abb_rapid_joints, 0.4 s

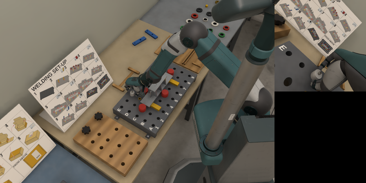R joints -53 52 109 -20 0, 387 453 889, 1 2 -100, 61 79 2, 20, tips 16 23 124, 15 71 125, 7 44 65. Torso joints 759. Base. Camera -473 476 2050, 60 -4 -80, -6 -100 0
MoveAbsJ [-52.6,52.4,109.0,-19.6,-0.1], vmax, fine, tool0;
g_MoveTo 20.1;
Set_thumb [15.7,22.6,123.8];
Set_index [15.1,71.3,125.3];
Set_middle [6.9,44.0,65.4];
Set_torso [758.7];
Set_base [0.0,0.0,0.0];

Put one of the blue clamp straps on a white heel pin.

MoveAbsJ [-52.5,48.6,110.3,-17.1,-0.1], vmax, fine, tool0;
g_MoveTo 21.9;
Set_thumb [15.3,20.5,123.8];
Set_index [15.1,73.1,125.2];
Set_middle [6.3,43.6,73.2];
Set_base [-0.1,0.0,0.0];
